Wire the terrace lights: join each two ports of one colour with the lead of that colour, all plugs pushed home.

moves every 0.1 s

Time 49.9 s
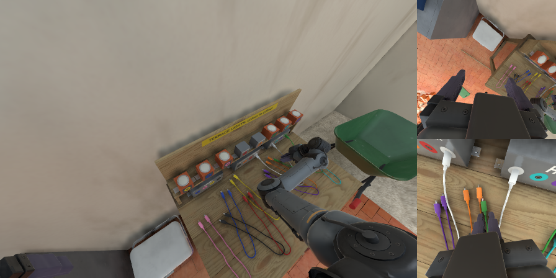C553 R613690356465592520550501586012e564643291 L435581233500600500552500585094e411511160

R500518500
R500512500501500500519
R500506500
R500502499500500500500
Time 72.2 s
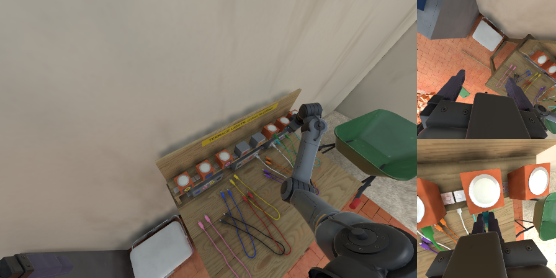C553 R622656387516593533580468552012e586640292 L435581233500600500552500585094e412511160

R495498510
R493498512
R491497514
R491497515
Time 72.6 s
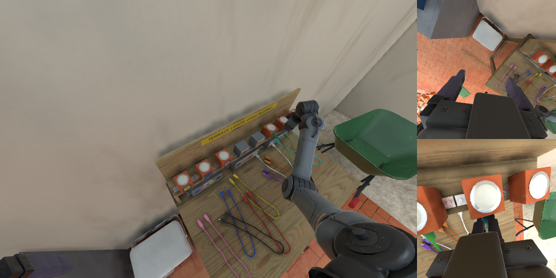C553 R620656389517594531580469552012e587639294 L435581233500600500552500585094e411511161

R492497515
R492497515
R492497514
R495498510
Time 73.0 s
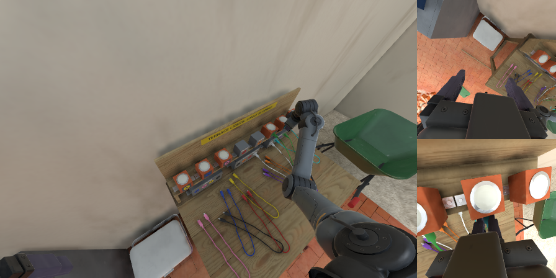C553 R620656389517594530580469552012e587638295 L435581233500600500552500585094e411511161

R498498506
R499499504
R500499502
hold
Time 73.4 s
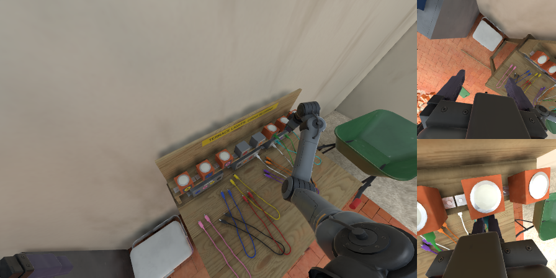C553 R621656388516593532580468552012e587639293 L435581233500600500552500585094e411511160

R499499502
hold
hold
R500499502501499500513
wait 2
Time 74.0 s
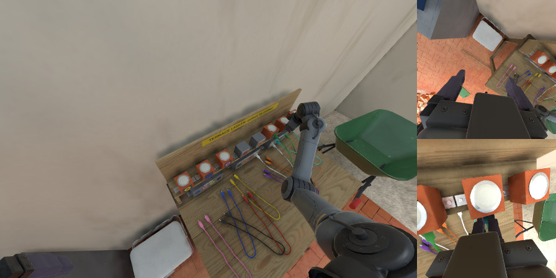C553 R621656388516593532579468552012e587640293 L435581233500600500552500585094e412511160

hold
R500499501
hold
R499497497
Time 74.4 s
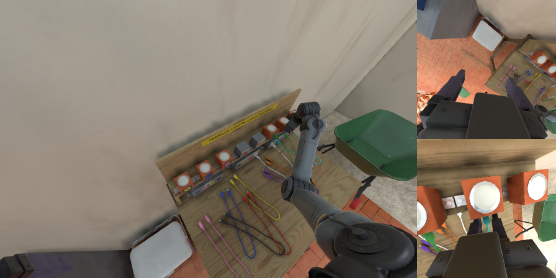C553 R621656389516593533579468552025e586640293 L435581233500600500552500585094e411511160

R500490494
R503485485
R509485473
R515490463
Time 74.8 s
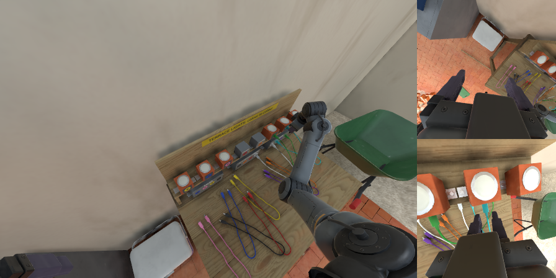C553 R622650382516593534579468552025e583642291 L435581233500600500552500585094e411511160

R520497457
R523501456
R524502455
R523502456
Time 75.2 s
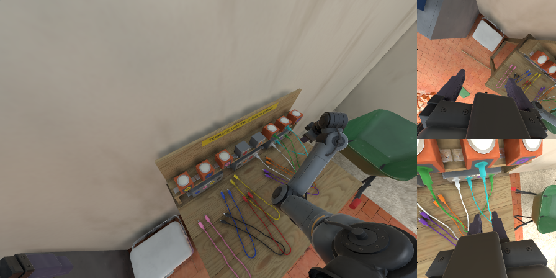C553 R632649363516593534579468552025e577646286 L435581233500600500552500585094e411511160

R521502459
R517502467
R513501477
R507500488
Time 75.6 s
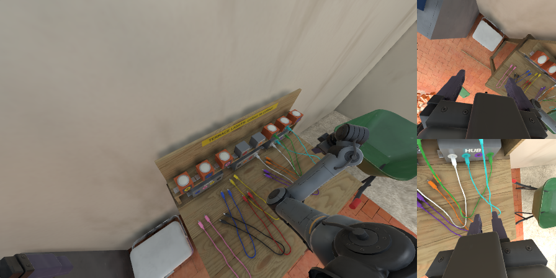C553 R639650348516593534579468552025e573648284 L435581233500600500552500585094e411511160

R503500496
R501500499
hold
hold
hold
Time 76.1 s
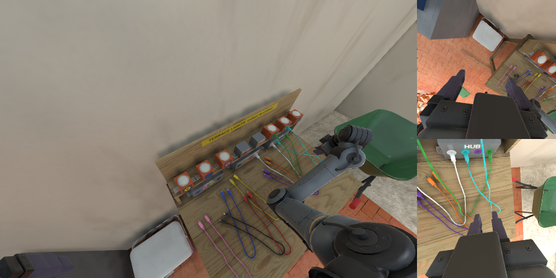C553 R640650347516593533579468552025e573648284 L435581233500600500552500585094e411511160

R501498500500500499500
R503496499501499497500
R505493498501499494500
R506490498501498492500e504502496
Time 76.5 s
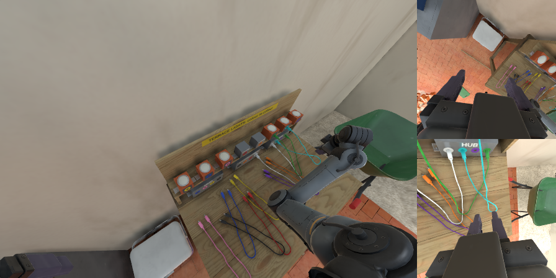C553 R642648346522591534576462553025e574648282 L435581233500600500552500585094e411511160

R508486498501497490500e505502496
R509482498501497487500e508503493
R509479498502496485500e510503490
R508475499502494483500e512504489
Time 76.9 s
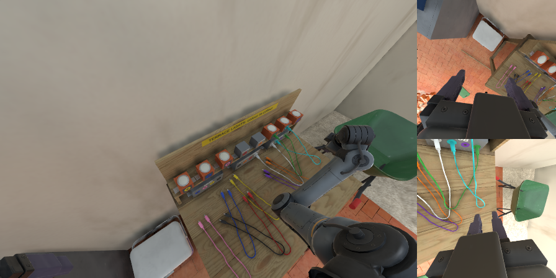C553 R645639345538584538563446556025e578650279 L435581233500600500552500585094e411511160

R506471502503493481500e516504488
R502467507504491479500e520503487
R496465514504489478500e525500487
R488466523505486479500e530497488
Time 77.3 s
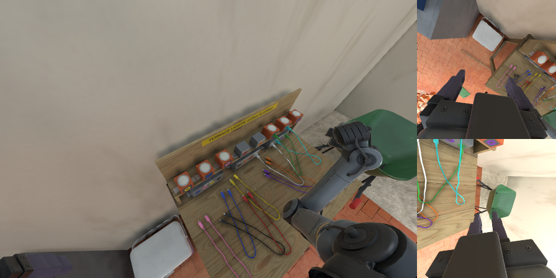C553 R645624350556566550534427560025e587650274 L435580233500600500552500585094e412511160

R479470534506483482500e535493490
R469479543505481486500e539488494
R463491546503480491500e540483498
R460505544501481495500e539479500
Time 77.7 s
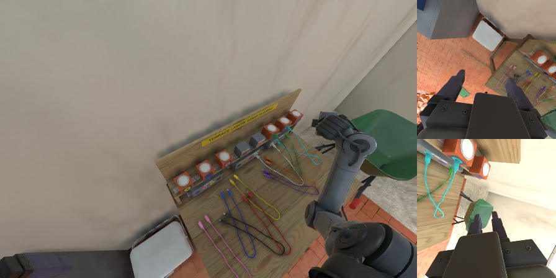C553 R631617368551552569502420560025e604645271 L435581233500600500552500585094e411511160

R458517540498482499500e538477504
R458529534494483501500e534474507
R460540527491485502500e533470508
R464549517488487502500e532467509
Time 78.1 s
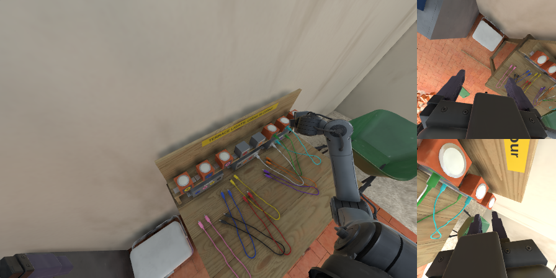C553 R613632381534560573487427567025e620633273 L435581233500600500552500585094e412511160

R470553507486490502500e529465511
R476553498486493502500e526462513
R481548490487496501500e522460516
R484540485489499500500e517458519
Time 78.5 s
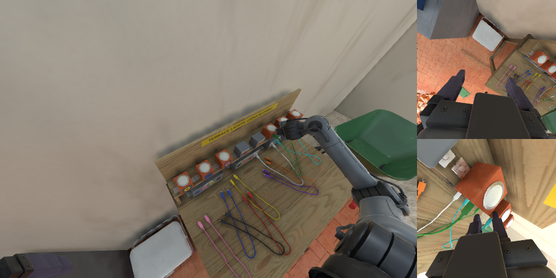C553 R604650381528572564482439577028e631617279 L435581233500600500552500585094e411511160

R479538481490499500500e512458521
R468545474e506460523
R491506493499500501500 B500500500
R492506493499500501500
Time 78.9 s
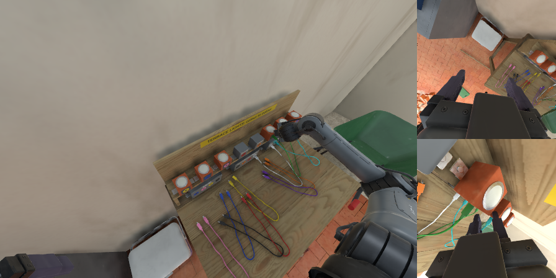C552 R603650380532570564485437576027e635607282 L435581233500600500552500585094e411511160

R493506493
R493506493497497501500
hold
hold
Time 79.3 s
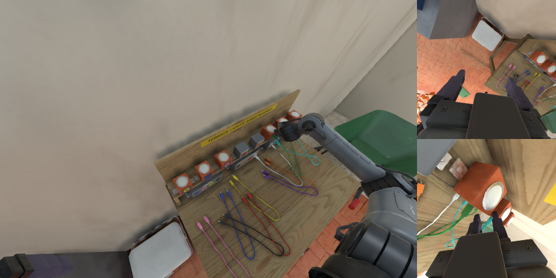C552 R603650380532570564485437576027e635607282 L435581233500600500552500585094e411511160

R492502493497498501503e500496500 L498496498e500495500
R492494493e500488500 L498488498e500488500
R493485493e500483499 L498480498e500481500
R494478496499498501503e500481499 L498478498e500479500
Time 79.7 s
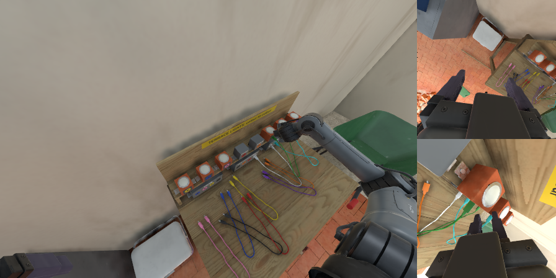C553 R602652379530572563484439578028e635608283 L435580233500600500552500585094e412512160

R499477501e500480499 L500479500e499479500
R501483502e501483498 L501485501e499483500
R500493500 L500494500
hold
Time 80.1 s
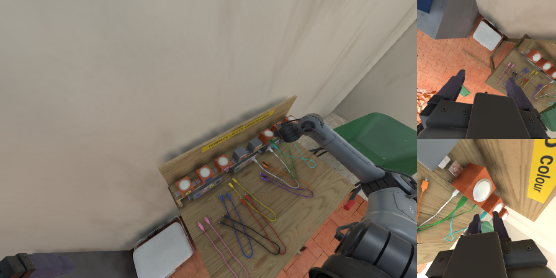C553 R602652379530572563484439578029e635607283 L435581233500600500552500585094e411511160

hold
hold
hold
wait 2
R499501496499501502496e501498500
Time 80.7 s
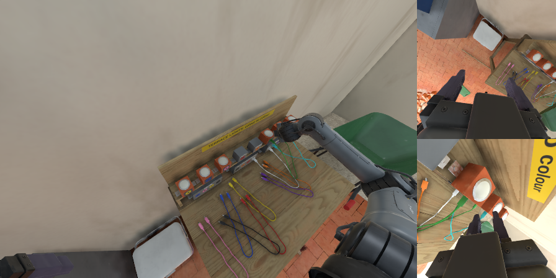C553 R602652379530572563484439578029e635607283 L435581233500600500552500585094e412511160

R497502491498502505500e502497499
R494503484496503509500e503496498
R492504478494504512500e505494497
R491504474493505514500e506494495
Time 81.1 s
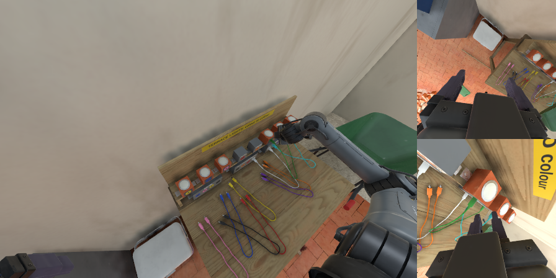C553 R599653372523578558495442581025e636606282 L435581233500600500552500585094e411511160

R491505472493506514500e507493493
R490506472493506515500e508493490
R490508473493506515500e509496486
R491513473492506515500e509499482
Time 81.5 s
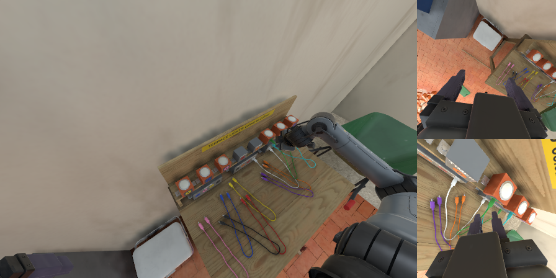C553 R595655360509588548515452586025e640603277 L435581233500600500552500585094e411511160

R492518474492505515500e509500479
R493523475493505515500e510500475
R494528475493506515500e507506474
R495531476493506515500e503516470
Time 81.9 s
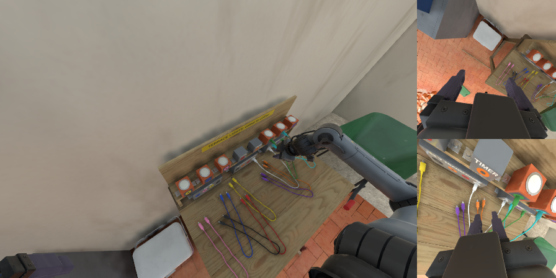C553 R592666349492592537532467589025e644604267 L435581233500600500552500585094e411511160

R495533476493505516500e499522468
R495533476493505516500
R495533476493506515500
R495531478494506514500
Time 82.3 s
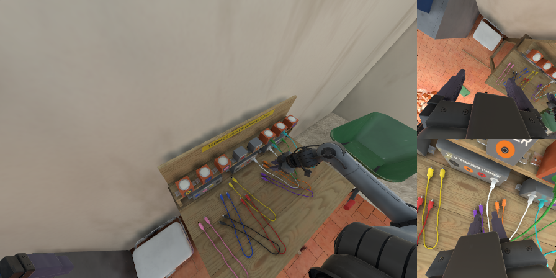C553 R589680338472592529545486588025e642614253 L435581233500600500552500585094e411511160

R496527480495505512500
R497520485496503509500
R498513491497502506500
R499506496
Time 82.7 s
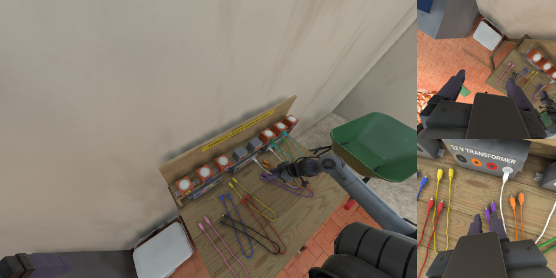C553 R588689331461588525551499586025e640619246 L435581233500600500552500585094e411511160

hold
hold
hold
R500506501500500500495
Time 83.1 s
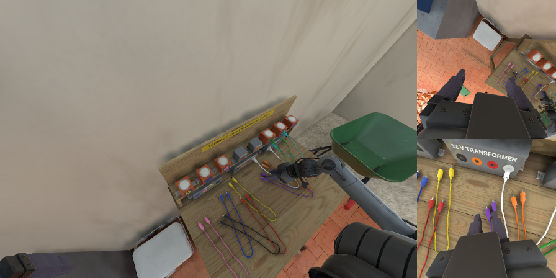C553 R588690331460588525551499586025e640619245 L435581233500600500552500585094e411511160

R500514501500499500500
R499522501
R499527502500499500500
R499527501
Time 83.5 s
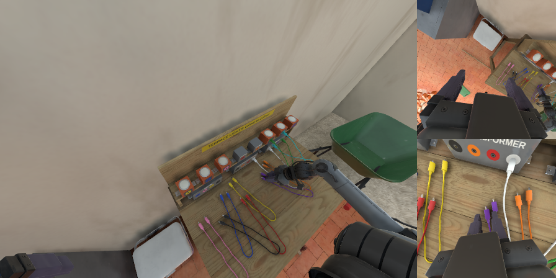C553 R587700332460588524550500587025e638622247 L435581233500600500552500585094e411511160

R500522500
R501517500500500500500
R500512500
R500506500
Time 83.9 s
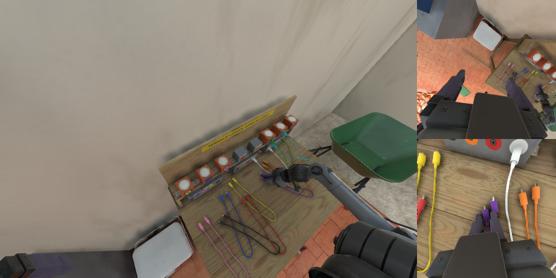C553 R587706332460588524550499587020e636625247 L435581233500600500552500585094e411511160

hold
R500504499500500500480
hold
hold
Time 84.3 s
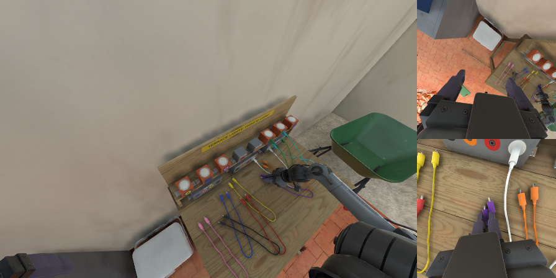C553 R588706332460588525550498587012e636625247 L435581233500600500552500585094e411511160

hold
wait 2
R498495497
R498485498
R500469501499501500500
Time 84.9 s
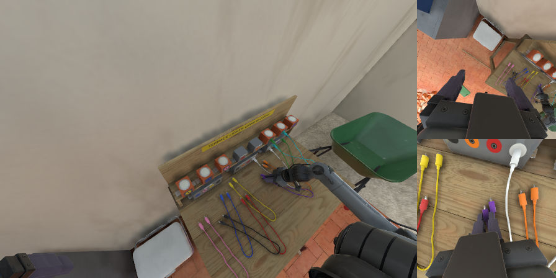C553 R587704332460588524550499587012e637624247 L435581233500600500552500585094e412511160

R502457502499502501500
R503451502499504501500
R502449502499505501500
R502448503499505501500
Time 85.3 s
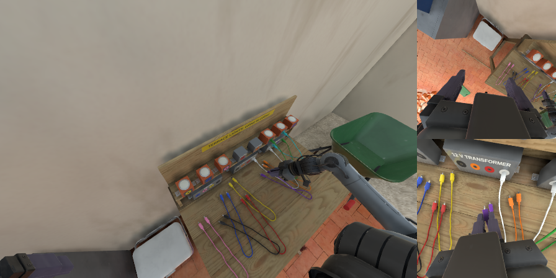C553 R588683332460588525555501584012e641617246 L435581233500600500552500585094e411511160

R506450506499506502500e511478508
R516463515498506502500e513473513
R527477525498506501500e509478518
R534488533499506501500
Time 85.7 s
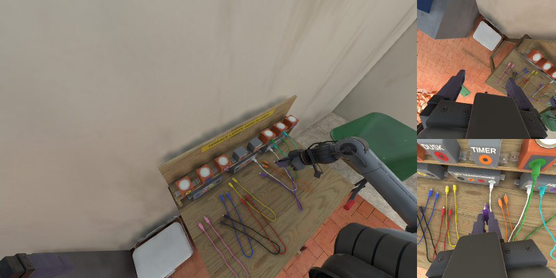C553 R595666339461588527562504578012e645608251 L435581233500600500552500585094e411511160

R537496535499506501500
R539500535499506501500
R539500536499506501500
R539500536499506501500
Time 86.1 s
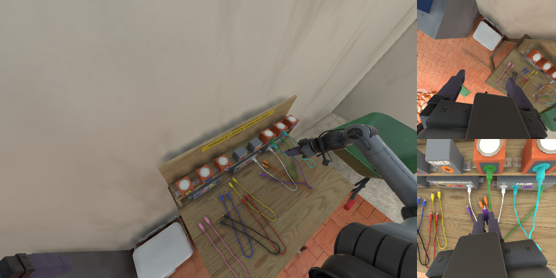C553 R612665354461588528569507572012e645603262 L435581233500600500552500585094e411511160

R539500535499507501500
R539500535499507500500
R536503534499506500500
R524516530500506501500
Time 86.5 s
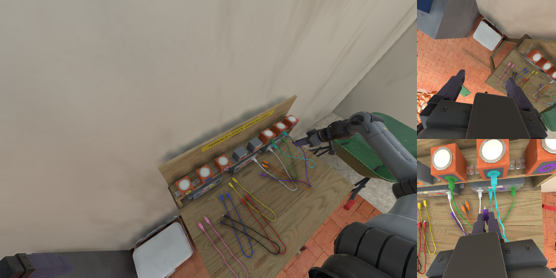C553 R629666370462588530575510565012e643595277 L435581233500600500552500585094e411511160

R512530525500506501500
R504534517499505500500
R500530513499505500500
R498529510499504500500
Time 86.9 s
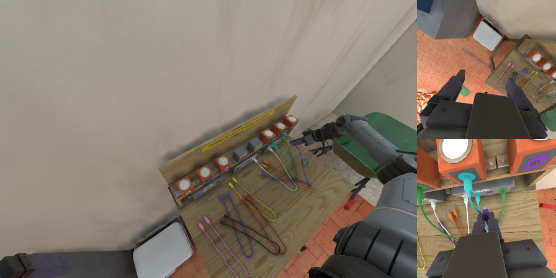C553 R632678379464587532580511559012e637592288 L435581233500600500552500585094e412511160

R497528508500503501500
R497527508500503501500
R497528508
R497525508499502499500e482511516
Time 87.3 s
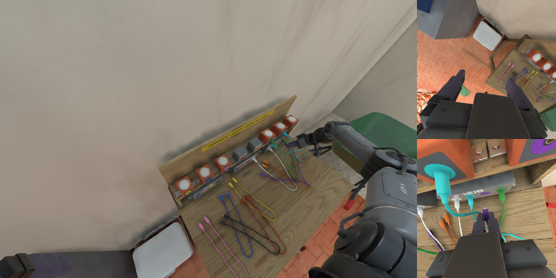C553 R631690382464587533582513556012e631597295 L435581233500600500552500585094e411511160

R496521506e485510513
R498515504e487508509
R499508501500500500500e493505505
hold
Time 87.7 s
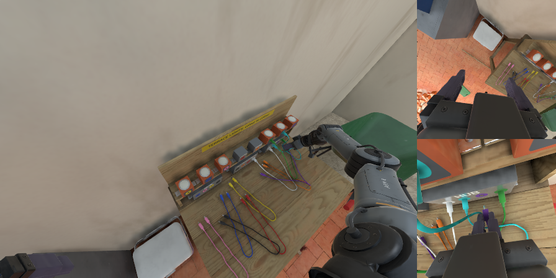C553 R630697384465587533583513555012e626600299 L435581233500600500552500585094e411511160

hold
hold
hold
R496501504
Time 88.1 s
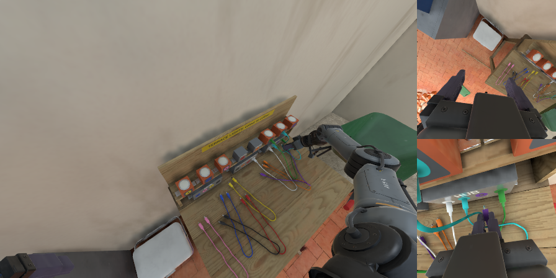C553 R630697384465587533583513555012e626600299 L435581233500600500552500585094e411511160

R493502507
R491502509
R493501509
R494500509
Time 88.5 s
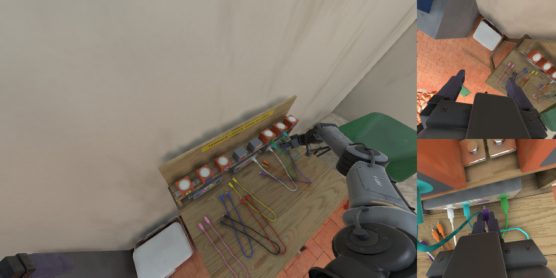C553 R627697388465587533583513555012e621602303 L435581233500600500552500585094e411511160

R494499509
R494500508
R494499509
R492498512
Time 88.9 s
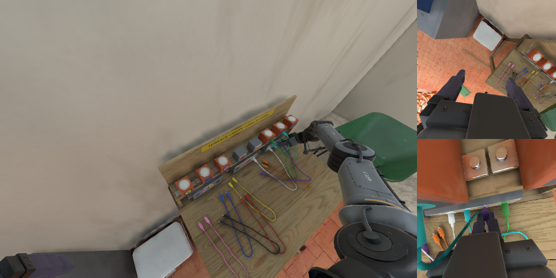C553 R625697390465588532583513555012e615602308 L435581233500600500552500585094e411511160

R491497515
R490496516
R491496516
R491495516
